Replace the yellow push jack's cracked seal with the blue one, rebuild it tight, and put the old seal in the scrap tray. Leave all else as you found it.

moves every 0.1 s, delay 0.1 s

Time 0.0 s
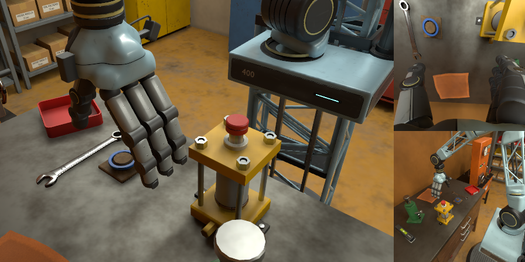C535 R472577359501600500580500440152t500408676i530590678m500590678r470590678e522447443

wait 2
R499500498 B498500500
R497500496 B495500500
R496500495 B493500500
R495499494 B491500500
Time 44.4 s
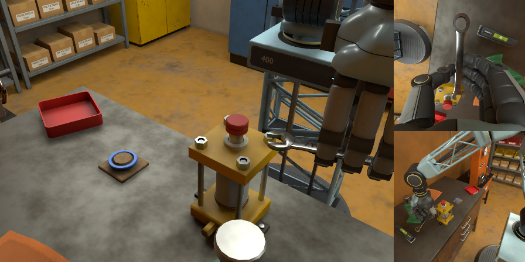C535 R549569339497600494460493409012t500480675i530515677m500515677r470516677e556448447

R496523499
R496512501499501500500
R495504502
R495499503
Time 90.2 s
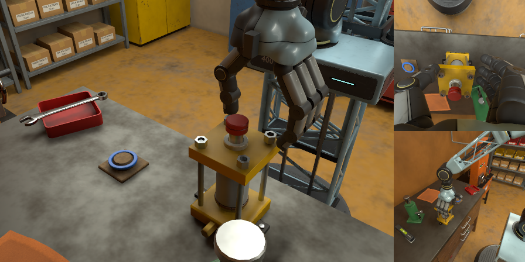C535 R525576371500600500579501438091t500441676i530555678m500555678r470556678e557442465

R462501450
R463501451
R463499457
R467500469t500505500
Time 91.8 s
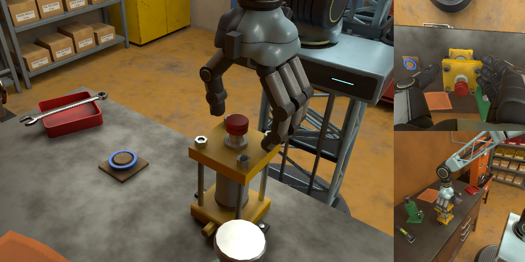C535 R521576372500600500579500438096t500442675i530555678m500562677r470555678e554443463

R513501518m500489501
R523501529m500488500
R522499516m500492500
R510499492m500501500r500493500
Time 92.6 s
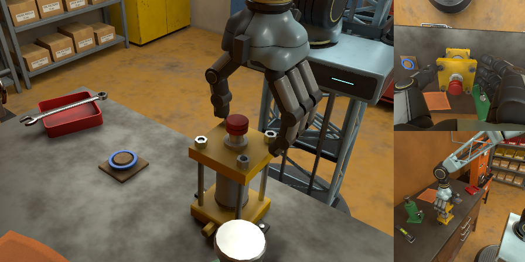C535 R521575367500600501578501438092t500439675i530555678m500555678r470555678e553444461

R462502451
R463499456
R467500469t500505501
R475502490
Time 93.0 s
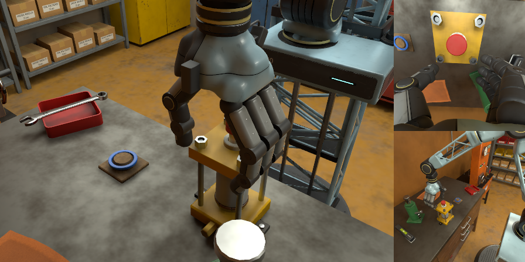C535 R506576347500600501578500438091t500441675i530555678m500555678r470555678e541452446

R496499517t500501500
R519497533
R533499543
R535499546
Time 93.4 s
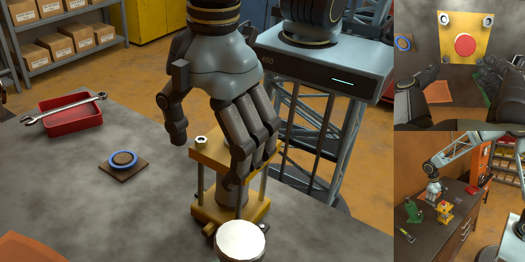C535 R507576354500600500578500438091t500443676i530558678m500557678r470555678e540451448

R534500546
R535500545
R535500547
R532500541
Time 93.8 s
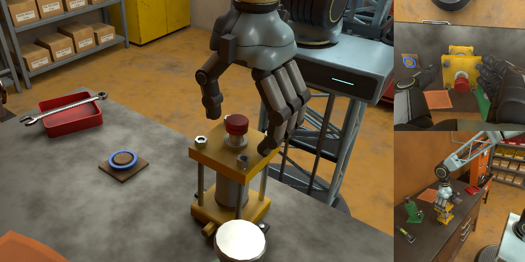C535 R521576371499600499578500438096t500443676i530557678m500561678r470556678e553444461

R523500517m500495500
R510500491
R489500466m500499500
R473501456
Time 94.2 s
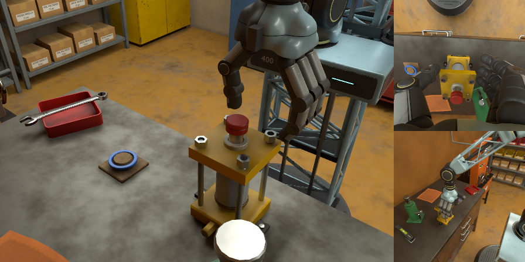C535 R528576375499600500579500438089t500443676i530555678m500555678r470556678e559441468

R464500454
R462501450t500504501
R462502451
R463500457
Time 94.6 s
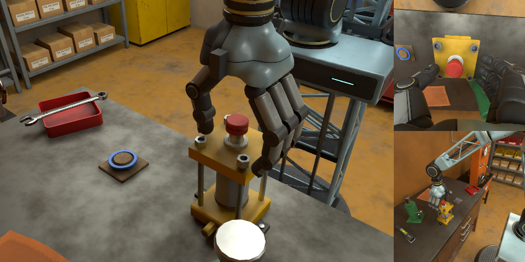C535 R514576356500600501579501438091t500441676i530555678m500555678r470555678e547448453

R467500469
R474502490
R496499517
R519498534
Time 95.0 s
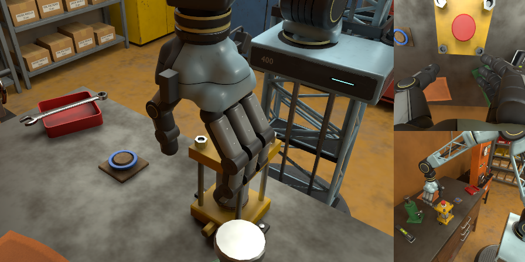C535 R502576347500600501579500438090t500442676i530555678m500555678r470555678e537454443

R534499543i500497500
R535498545i500493500
R534500546i500498500
R534500545
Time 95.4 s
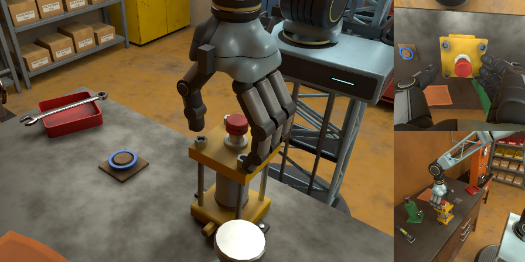C535 R514576363499600499578500438091t500442676i530556678m500556678r470561678e546447455

R534500547
R531500543
R521500528
R509501514
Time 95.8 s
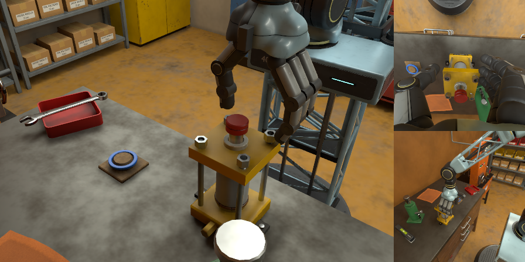C535 R527576380499600499578500438091t500442676i530555678m500556678r470561678e559441468

hold
hold
hold
hold
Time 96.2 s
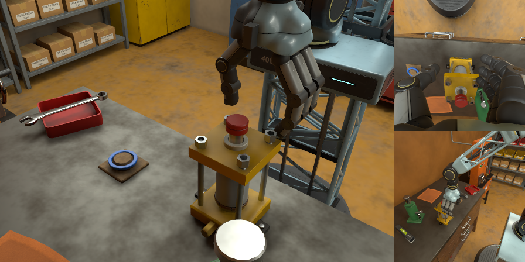C535 R527576381500600500579500438090t500442676i530555678m500555678r470555678e561441470

R500491500
R500481499500504500500
R498473498500515500500
R495473494500527500500
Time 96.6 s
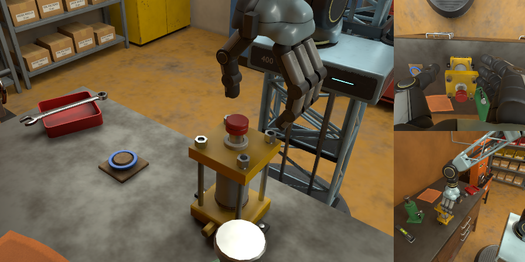C535 R527571381500600500576500435090t500442676i530555678m500555678r470555678e562440472

R492477490500537499500
R490482488500542499500
R488487486500543500500
R487491484500543500500
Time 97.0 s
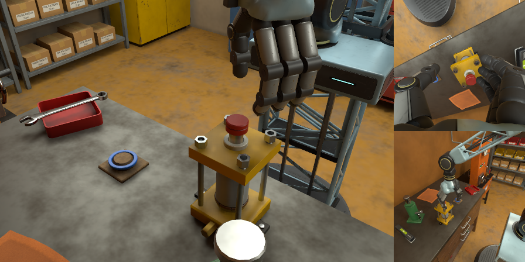C535 R524562377500600500533500406090t500442676i530555678m500555678r470555678e563440473

R486495483500543500500
R486498483499544500500
R486500483499544500500
R486502482499543500500
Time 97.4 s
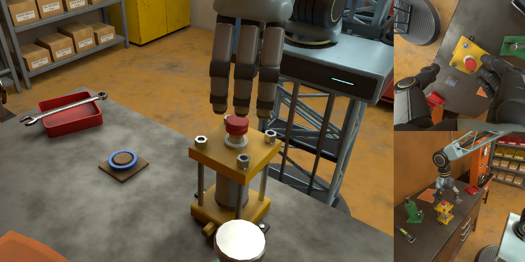C535 R519560370500600500472500404090t500442676i530555678m500555678r470555678e559441467

R485503482500543500500
R485505482500544500500
R486505482499544500500
R486507482499544500500
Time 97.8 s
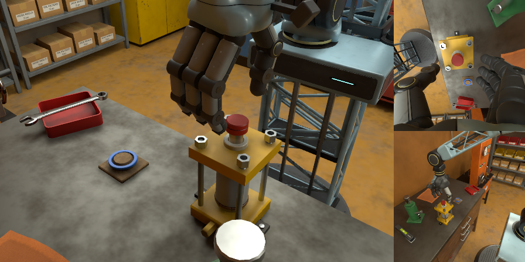C535 R512562362500600501421500439090t500442676i530555678m500555678r470555678e555444459

R486508482499544500500
R486509483499545500500
R486510484499545500500
R488512485500544500500
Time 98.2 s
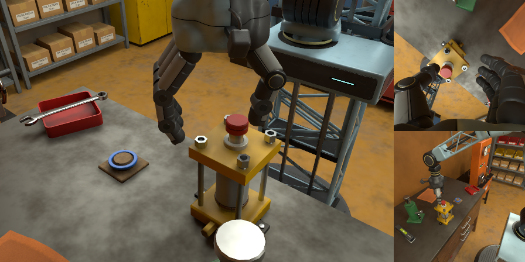C535 R507565355500600500400500498090t500442676i530555678m500555678r470555678e552447451

R490512487500541500500
R493511490500535500500
R495507494499526501500
R497505497499518501500
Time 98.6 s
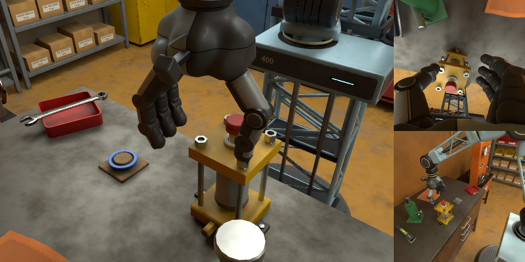C535 R503570350501600501414500550090t500442676i530555678m500555678r470555678e551450443

R499503499499510500500
R499501500500505500500
hold
R500500500
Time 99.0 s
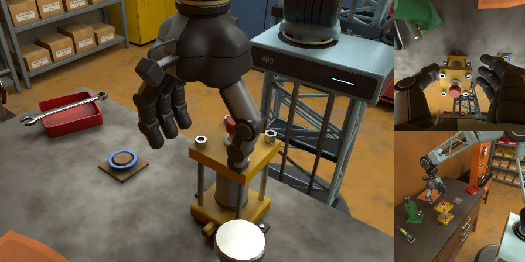C535 R502571349500600500421500562090t500442676i530555678m500555678r470555678e551451442

hold
R500500500
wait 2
R500501500
R500507501
R501514501
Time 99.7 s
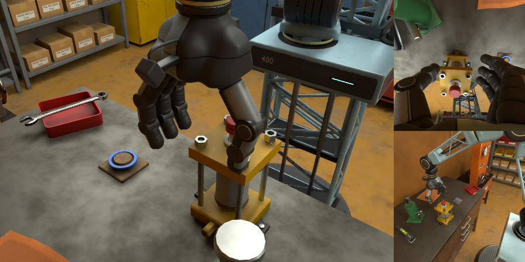C535 R502571349500600500421500562090t500442676i530555678m500555678r470555678e551451441

R501514501
R503509503
R515503519
R528501536
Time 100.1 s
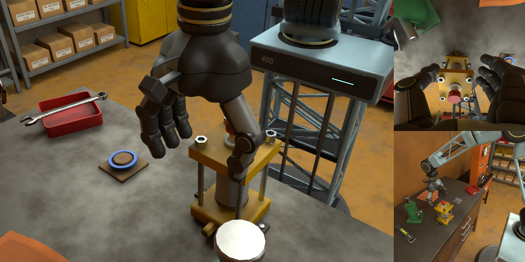C535 R503576350500600500421500562090t500442676i530555678m500555678r470555678e551452440

R537498547
R538500552
R537499549
R537500544
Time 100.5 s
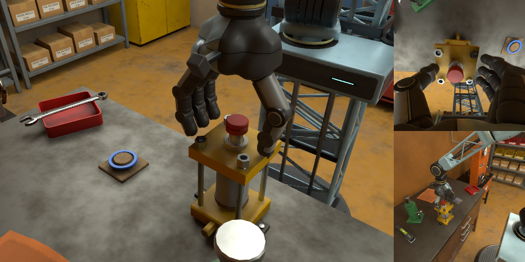C535 R516576366500600500421500562091t500441676i530555678m500555678r470555678e559445455

R534500532
R526499511t500504500
R504501484
R482501466
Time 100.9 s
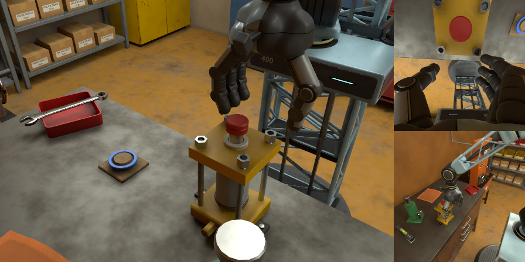C535 R529576379499600499421500562091t500442676i530555678m500555678r470555678e566441467

R467500457
R465501454
R466500455
R465500455
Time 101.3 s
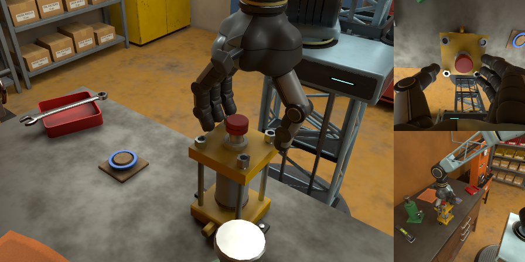C535 R520576364500600501422499562092t500442676i530556678m500557678r470559678e560445453

R466502454
R468502460
R477501484
R490500509
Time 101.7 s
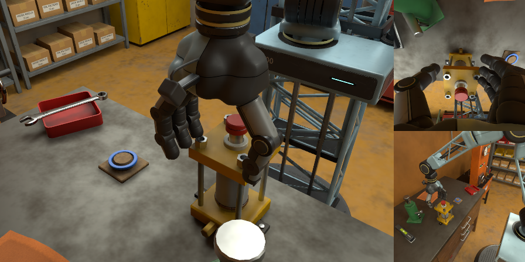C535 R506576348500600502422499562091t500442676i530555678m500556678r470561677e552453438

R510499533
R527499544
R537500547
R538500551
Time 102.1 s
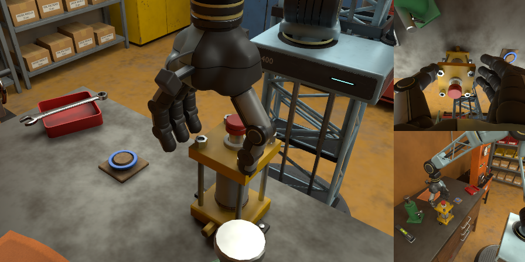C535 R508576356500600500422500562095t500437676i530555678m500555678r470555678e554449445

R536499549
R537500544t500501500
R534501533
R525499511
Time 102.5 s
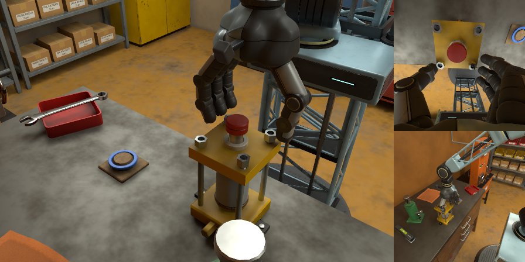C535 R524576375500600499422500562093t500439676i530555678m500555678r470555678e564442463

R503500483
R481501465
R467500457
R465502455e476515460
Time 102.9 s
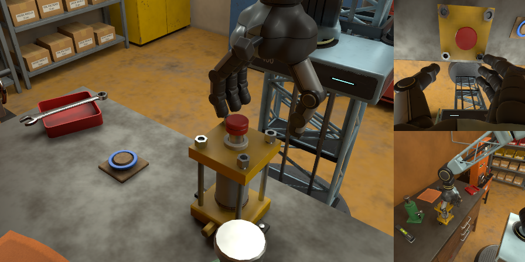C535 R526576373499600500422499562090t500442676i530560678m500555678r470555678e564442462

R466500455
R465500455
R466501453
R468501459
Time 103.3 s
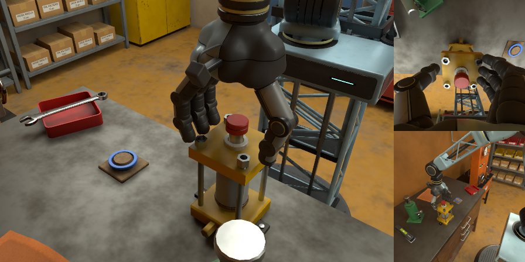C535 R513576356500600501422499562092t500442676i530557678m500558678r470556678e555449446

R477501484
R490500510
R510499533
R527498544
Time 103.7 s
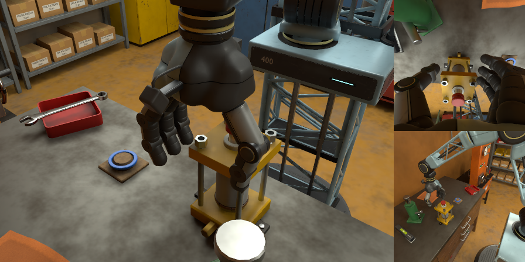C535 R503576348500600501421500562090t500442676i530555678m500555678r470556678e550453439

R537500547
R538500552
R537499549
R537500544
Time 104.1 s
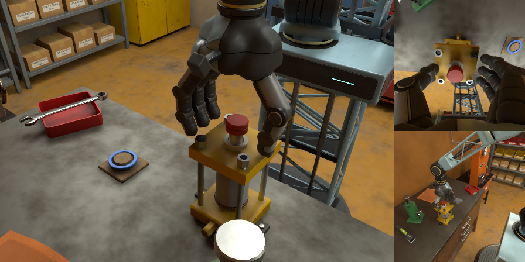C535 R516576367500600499421500562091t500441676i530555678m500555678r470555678e559445455

R534502532
R525500510
R504500483
R481500466
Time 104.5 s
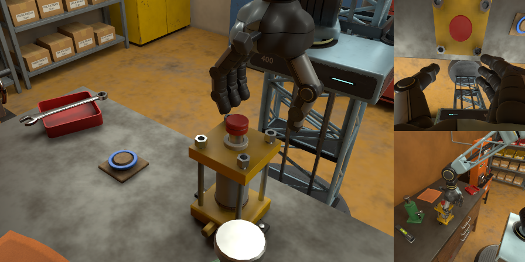C535 R529576379499600499421500562091t500442676i530555678m500555678r470555678e566441467

R466500457
R465502454
R466500454
R466499455
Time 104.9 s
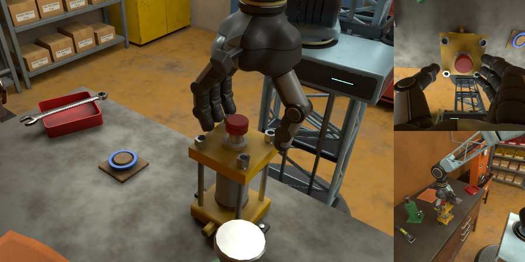C535 R519576364500600501422499562092t500442676i530556678m500557678r470559678e559445453

R466500454
R468501460
R476501483
R489501509r500493501
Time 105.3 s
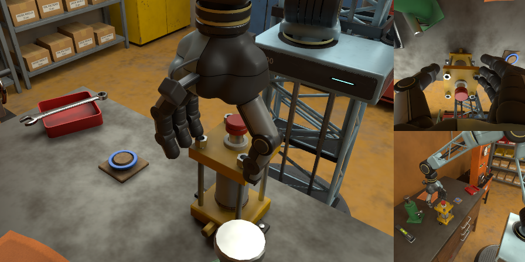C535 R506576348500600501422499562091t500442676i530555678m500557678r470562677e552452439

R510499533
R527498544r500499500
R537499547
R538501551
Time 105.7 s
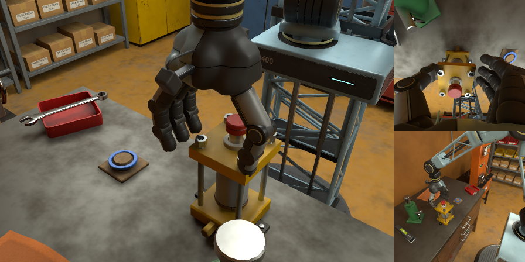C535 R508576356500600499422500562095t500437676i530555678m500555678r470555678e554449446

R536499549r500501500
R536500544
R534501532
R526500511t500504500
